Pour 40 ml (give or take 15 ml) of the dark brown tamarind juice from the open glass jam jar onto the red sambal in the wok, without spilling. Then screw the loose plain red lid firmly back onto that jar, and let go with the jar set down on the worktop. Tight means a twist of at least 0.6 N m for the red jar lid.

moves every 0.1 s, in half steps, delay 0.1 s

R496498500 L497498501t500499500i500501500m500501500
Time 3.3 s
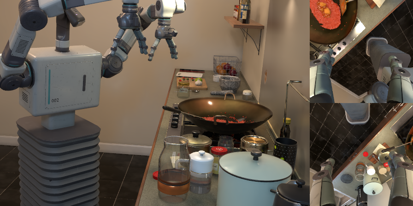C515 R479559652500600500577500563126t500425646i512574647m488574647e386527653 L514577736500600500423500437126t500575645i512426647m488426647e483539823

L502508501496500500500t500494500i500506500m500506500
L508524502491498499500t500488500i500512500m500512500
L519544504483496497500t500488500i500512500m500512500
L529566506474494496500t500490500i500511500m500511500e519570546
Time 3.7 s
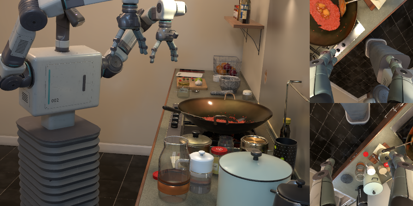C515 R479559651500600500577500563126t500425646i512574647m488574647e386527653 L517582737501600494424496436111t500565646i512437647m488437647e486545827

L540580503469494498500t500493500i500511500m500511500e516582551
L545588499466492498500t500495500i500511500m500511500e508582549
L549586492468488499500t500495500i500511500m500511500e500568539
L556586485467486501500t500494500i500504500m500504500e496552530
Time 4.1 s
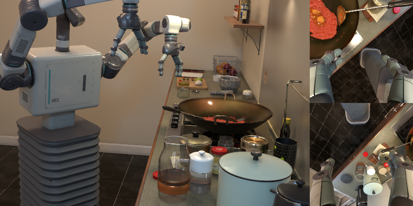C515 R479559652500600500577500563126t500425646i512574647m488574647e386527653 L525598736502596473427483434093t500558646i512448647m488448647e487558836

L561578476468482502500t500493500i500504500m500504500e502538515
L565570469470478503500t500498500i500501500m500501500
L570560458474476505500t500497500i500507500m500507500
L574548446477472507500t500500499i500501500m500501500
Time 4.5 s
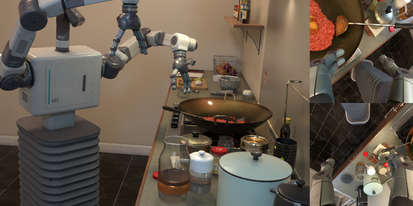C515 R479559651500600500577500563126t500425646i512574647m488574647e386527653 L539615730505588453437466430083t500552646i512452647m488452647e488567839

L573534437483470509500t500497500
L571518428489468510500t500490500i500505500m500505500
L561504425497468510500t500497500i500499500m500499500
L554492425500470507500
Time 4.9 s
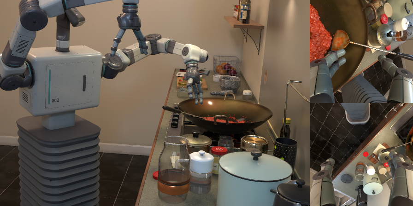C515 R479559651500600500577500563126t500425646i512574647m488574647e386527653 L556622714511583446458455422072t500546646i512456647m488456647e506576829

L548486428503470507500
L540484440506472506500e582640407
L536484444506474506500e568632394
L532480440509476505500e556598380
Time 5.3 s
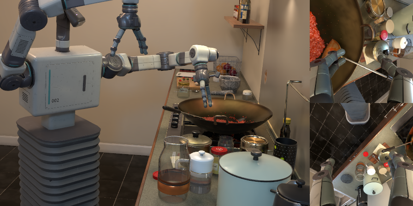C515 R479559651500600500577500563126t500425646i512574647m488574647e386527653 L565620702515585450474455415077t500548646i512453647m488453647e519594817

L532478431514472504500
L532472419517468503500
R494498499 L528474414521468501500
L523478418522468499500
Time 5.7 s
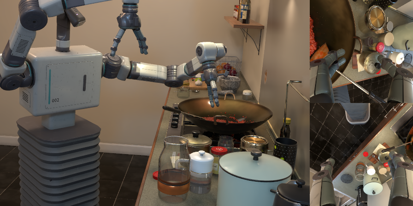C515 R479559651500600500577500563126t500425646i512574647m488574647e386527653 L574616688521590463494463407078t500548646i512453647m488453647e530609789

L517480424523470497500
L514486429524470496500
L509494431524470491500
L504504435525472489500
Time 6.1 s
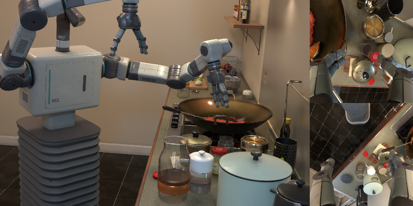C515 R479559651500600500577500563126t500425646i512574647m488574647e386527653 L579614670529595486517481403078t500548646i512453647m488453647e532602756

L498514438524474487500e480452409
L492526444524476484500e478450419
L487536455523478481500e476460434
L480546463521482480500e476476439
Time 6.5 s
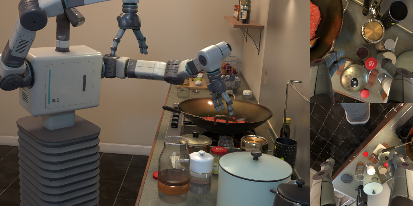C515 R479559651500600500577500563126t500425646i512574647m488574647e386527653 L578620658539592509533496406078t500548646i512453647m488453647e528593739

L483542474515486483500e479486453
L486534485509492489500e485498470
L490516494504496493500
hold
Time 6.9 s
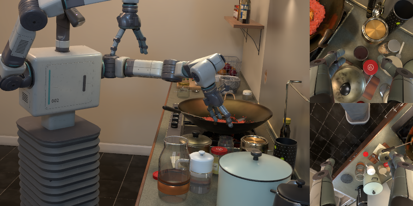C515 R479559651500600500577500563126t500425646i512574647m488574647e386527654 L576627654545587520539500408078t500548646i512453647m488453647e526591734

hold
hold
L496498500
hold
hold
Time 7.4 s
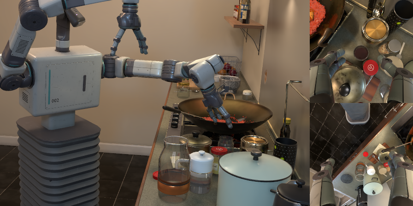C515 R479559652500600500577500563126t500425646i512574647m488574647e386527653 L576628654546587520539500408078t500548646i512453647m488453647e526592733

hold
L496494502
L493492503
hold
hold
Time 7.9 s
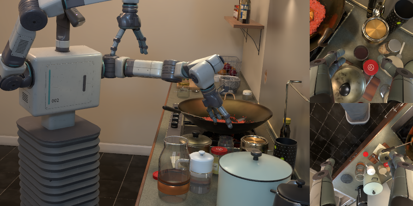C515 R479559651500600500577500563126t500425646i512574647m488574647e386527653 L576627655546587520539500408078t500548646i512453647m488453647e526592734

L497498501
L499512502
L502532504
L509554505
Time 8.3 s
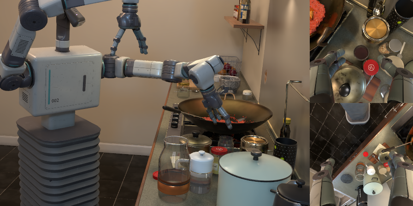C515 R479559651500600500577500563126t500425646i512574647m488574647e386527653 L576631655546587520539500408078t500548646i512453647m488453647e526593734

L512566507
L512568507
L510560506
L506548506
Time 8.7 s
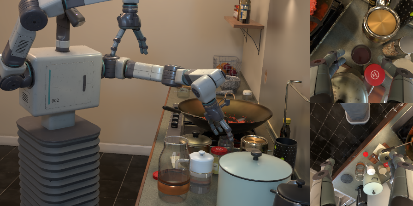C515 R479559651500600500577500563126t500425646i512574647m488574647e386527653 L579643656546587520539500408078t500548646i512453647m488453647e526598735

L503538507
L502530504
L502524504
L499514502
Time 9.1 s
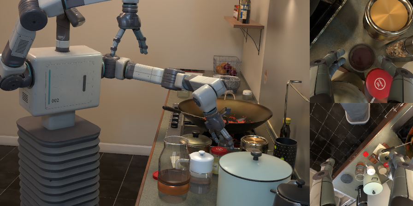C515 R479559652500600500577500563126t500425646i512574647m488574647e386527653 L581652657546587520539500408078t500548646i512453647m488453647e527602736

L497502501
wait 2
Lt500498500i500502500m500502500
Lt500492500i500508500m500508500
Lt500489500i500511500m500511500
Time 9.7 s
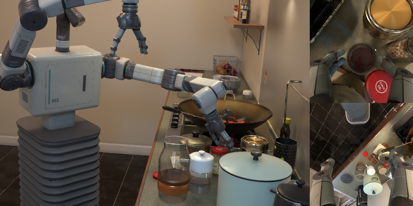C515 R479559651500600500577500563126t500425646i512574647m488574647e386527653 L581653657546587520539500408076t500547646i512454647m488454647e527603736

Lt500490500i500512500m500512500
Lt500489500i500511500m500511500
Lt500495499i500502499m500503499
Lt500485497i500508498m500509498
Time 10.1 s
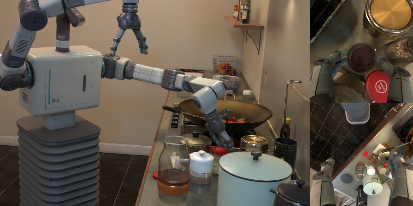C515 R479559651500600500577500563126t500425646i512574647m488574647e386527653 L581653657546587520539500408060t500540646i512463647m488463647e527603736

Lt500476494i500515496m500516496
Li500517496m500518496
Lt500474493i500520496m500521496
hold
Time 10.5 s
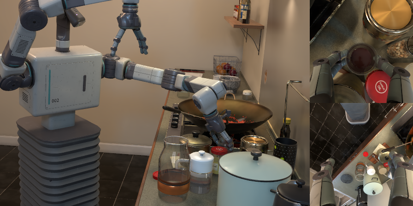C515 R479559651500600500577500563126t500425646i512574647m488574647e386527653 L581653657546587520539500408057t500538645i512464646m488463646e527603736

hold
hold
hold
R503508495500494500500t500505500i500495500m500495500e514516485 L497478501
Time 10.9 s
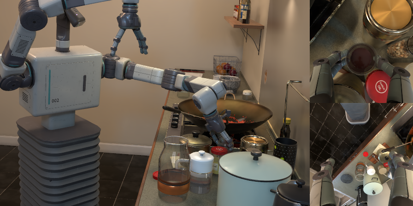C515 R479559651500600500577500563126t500425646i512574647m488574647e386527653 L581653657546587520539500408057t500538645i512464646m488463646e527603736

R510520487501486498500t500511500i500489500m500489500e520528470 L497462501
R520534479501478498500t500512500i500489500m500489500 L496446500
R526544472501472498500t500510499i500489499m500489499 L494438499
R532552470501466498500t500507500i500489500m500489500 L496424500
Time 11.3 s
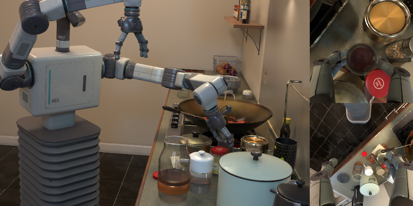C515 R482564649500600501571500570112t500435646i512564647m488564647e389531649 L581648657546587520539500408057t500538645i512464646m488463646e527601736

R532558470501464498500t500506500i500489500m500489500 L496416502
R531560472501464498500t500505500i500495500m500495500e536540482 L496404502
R530562474501464498500t500506500i500496500m500496500e534540486 L496390500
R527560474501464498500t500507500i500496500m500496500e534542486 L496386500
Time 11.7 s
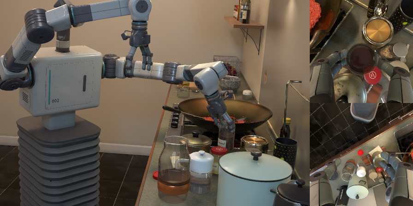C515 R491577642500600502548498588092t500443646i512553647m488553647e396540644 L581629657546587520539500408057t500538645i512464646m488463646e526590735

R526562476501464498500t500501501i500495500m500495500e534544486 L495384504
R525560478499464497500t500498500i500499500m500499500e531542488 L496388514500498500500
R525562482499464497500t500502500i500499500m500499500e531544491 L498394531e490444505
R524562487499464497500t500506500i500495500m500495500e533544492 L499412560497494501500e510458538
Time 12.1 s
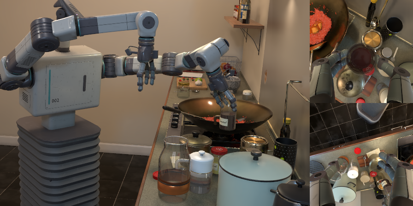C515 R497589637501600503527497596086t500446646i512549647m488549647e400546641 L581609657545587520540500408057t500538645i512464646m488463646e524582733

R524558491499464497500t500515500i500489500m500489500e531542495 L502436585495492501500e522472569
R524552496498464499500t500501500i500499500m500499500 L504460603493492503500e528480589
R524552498497462498500t500498499i500504500m500504500 L503474611493492503500
R522552495497462498500 L502488613491492504500
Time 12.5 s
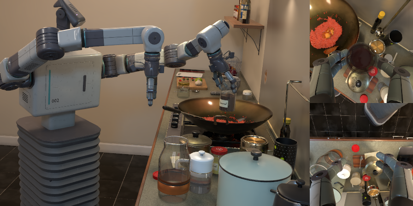C515 R503602635500600503500497600070t500455646i512542647m488542647e406554640 L582595673544588519544497410057t500538645i512464646m488463646e528575748

R520554486497464498500 L501496608487490506500
R520562482497466498500 L501500608483490509500
R518570478498464499500e531550507 L501504610480490509500e497508617
R514574480498464499500e529548506 L501508610475492511500
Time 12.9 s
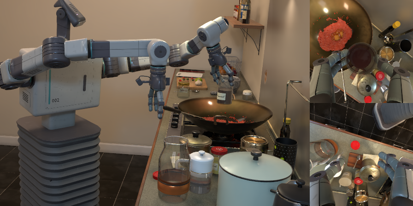C515 R509615633501600501473500596081t500450645i512549647m488549647e411562640 L583595697540591513550491414057t500538645i512464646m488463646e532579772

R510574483498464499500e524550503 L501510608469492512500
R508576484498464499500e521550503 L500514598467492513500
R507578485500464500500 L501516580465494512500
R504578486500464500500 L503512558465496512500
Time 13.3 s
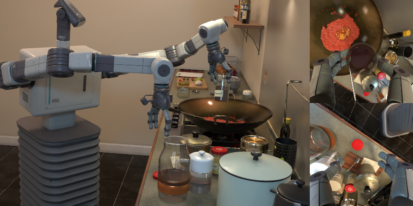C515 R512632629501600500448500586082t500450645i512549647m488549647e415572639 L583599719532595495556477420057t500538645i512464646m488463646e528584798

R503582488500464500500 L504512540464498513500
R501574491498466499500 L503508525465500512500
R498570492498468499500e517542510 L503508523467500508500
R496552495498476499500 L500504519474500508500
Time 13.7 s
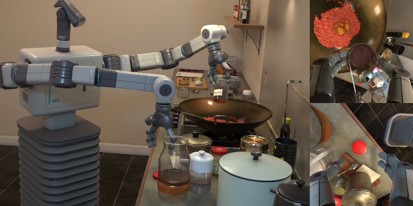C515 R514649626500600501428499569082t500450645i512549647m488549647e418583639 L584602728525593471560462429057t500538645i512464646m488463647e521590813

R496534500500484500500 L499502513483500506500
R495518501500490500500 L499498506489500503500
hold
hold
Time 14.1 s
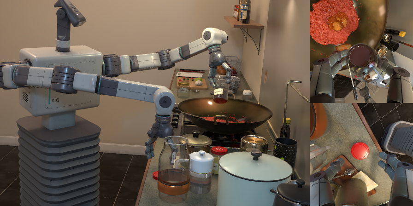C515 R514658625499600500419499558082t500450645i512549647m488549647e419587640 L585604730521589459561455435057t500537645i512464646m488463647e518592819

L495494501
hold
hold
hold
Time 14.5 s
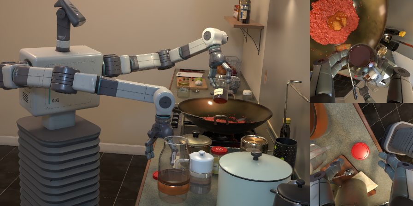C515 R514658625500600500419500558082t500450645i512549647m488549647e419587640 L585604730521588458561455435057t500537645i512464646m488463647e517592820

hold
R495496501
R492494502
R490492501
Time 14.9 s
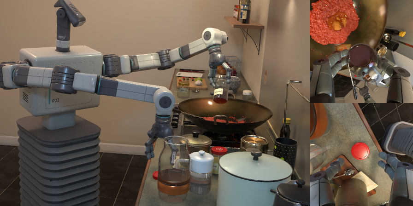C515 R514658625500600500419500558082t500450645i512549647m488549647e419587640 L585604730521588458561455435057t500537645i512464646m488463647e517592820

R492494502
hold
hold
R497514501 L497500501489500503500
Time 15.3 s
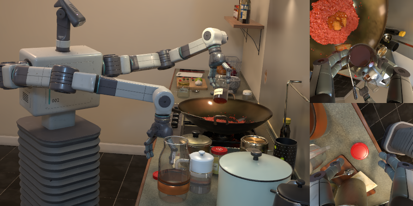C515 R514658625500600500419500558082t500450645i512549647m488549647e418586639 L585604730521588459561455435057t500537645i512464646m488463647e517592820

R498530499 L498506503481500505500
R498544499 L497508505478500505500
R500548500 L497506505475500506500
R497544501 L496506502475500506500
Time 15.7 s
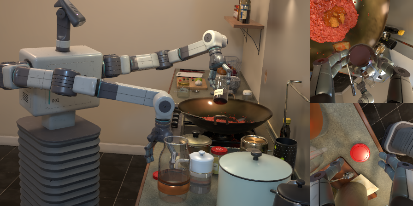C515 R514665625499600500419499558082t500450645i512549647m488549647e420592640 L585606730518583448563449441057t500537645i512464646m488463647e514594825

R497532501 L498508503477500507500
R496528500e510520518 L497508505477500507500
R495520501e511512516 L497508505478500505500
R495510501
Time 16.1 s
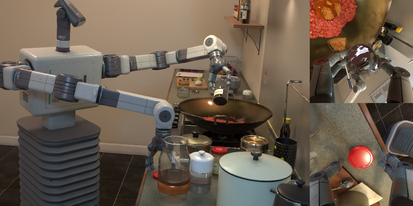C515 R515672625500600500419499558082t500450645i512549647m488549647e420595642 L585608731515576436566444449057t500537645i512464646m488463647e510595828

L496496502495500501500
L496494500
hold
hold
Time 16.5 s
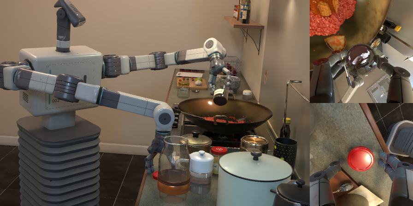C515 R515674625500600500419500558082t500450645i512549647m488549647e421596642 L585609731514572432566442453057t500537645i512464646m488463647e509596830

hold
L496494500
L494494499
hold
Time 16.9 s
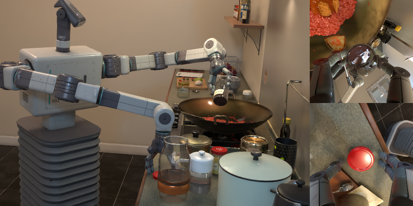C515 R515674625499600500419499558082t500450645i512549647m488549647e421596642 L585609731514572432566442453057t500537645i512464646m488463647e509596830

hold
hold
Rt500504500i500498500m500498500 L496500502492500502500
Rt500510500i500492500m500492500 L496504502486500503500
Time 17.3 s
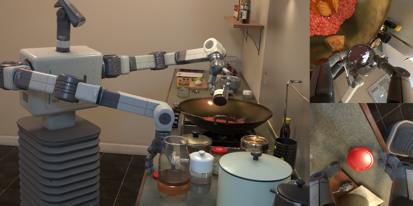C515 R515674625499600500419499558082t500450645i512549647m488549647e421596642 L585609731514572432566442453057t500537645i512464646m488463647e508596830

R496498500t500513500i500488500m500488500 L497506505484500504500
Ri500488500m500488500 L497504505485500502500
Rt500508500i500488500m500488500 L498504503489500503500
Rt500510500i500488500m500488500 L497502501491500504500
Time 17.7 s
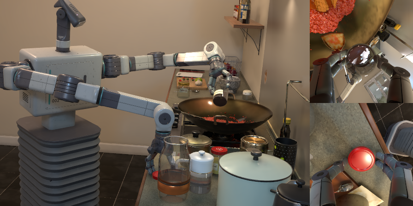C515 R515674625499600500419499558061t500462645i512540647m488539647e421596643 L585612731512565425568439459057t500537645i512464646m488463647e506597832

Rt500504500i500497500m500498500 L497500501492500502500
Rt500514497i500491498m500492498 L496500502492500502500
Rt500523494i500484497m500485497 L496500502492500502500
Rt500525493i500481496m500483496 L496500502492500502500
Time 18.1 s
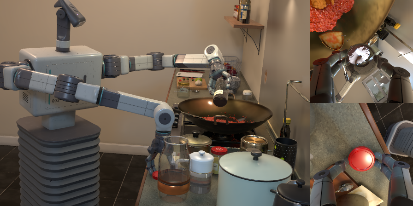C515 R515674625499600500419499558057t500463646i512538647m488537647e421596643 L585613731511561421569439462057t500537645i512464646m488463647e505598833

Rt500525493i500478496m500480496 L496500502490500501500
L496500502492500502500
R495498501 L498500503492500502500
L498500503492500502500
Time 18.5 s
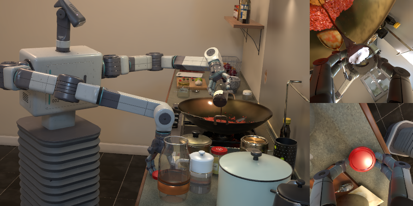C515 R515674625499600500419499558055t500465645i512538646m488536646e421596643 L585614731510557418570438465057t500537645i512464646m488463647e504598834

hold
hold
hold
hold
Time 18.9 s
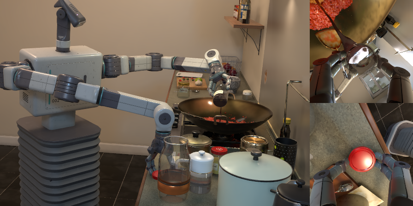C515 R515674625499600500419499558055t500465645i512538646m488536646e421596642 L585615732510554417571437467057t500537645i512464646m488463647e503599835

hold
hold
hold
hold
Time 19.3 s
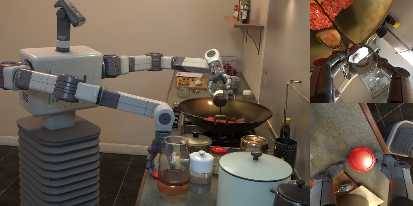C515 R515674625499600500419499558055t500465645i512538646m488536646e421596642 L585614732510554417571437467057t500537645i512464646m488463647e503599835

L494488499507500497500
L493482496515500495500
L492472493526502492500
L495468492531500491500
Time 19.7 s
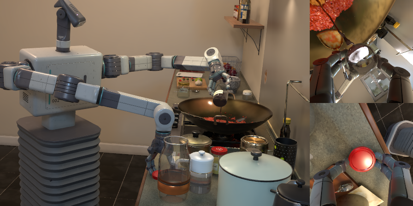C515 R515674625499600500419499558055t500465645i512538646m488536646e421596642 L585613731511558420569438464057t500537645i512464646m488463647e504598834

L495466492534500490500
L494470494534500490500
L496470495537500489500
L496472495537500489500
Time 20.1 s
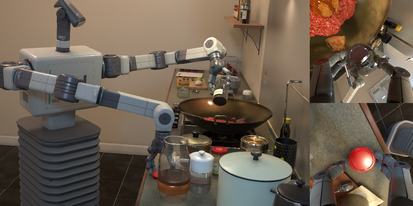C515 R515674625499600500419499558055t500465645i512538646m488536646e421596642 L585608730515575436565444449057t500537645i512464646m488463647e510595828

L495474497535500488500
L495476497535500488500
L495478497535500488500
L495480497537498489500
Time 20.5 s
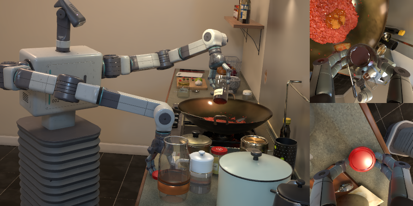C515 R515674625499600500419499558055t500465645i512538646m488536646e421596642 L585605730521588458561454435057t500537645i512464646m488463647e517593820

L496482500535498488500
L496484500535500488500
L495488501537500489500
L496490500537500489500
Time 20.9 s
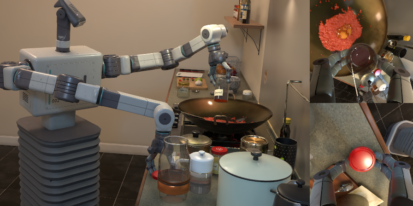C515 R515674625499600500419499558055t500465645i512538646m488536646e421596642 L585602731528594482558468425057t500537645i512464646m488463647e523590811

L497492501537500489500
L496496502537500489500
L497498505535500488500e513488466
Re505506510 L497500505535500488500e508480472
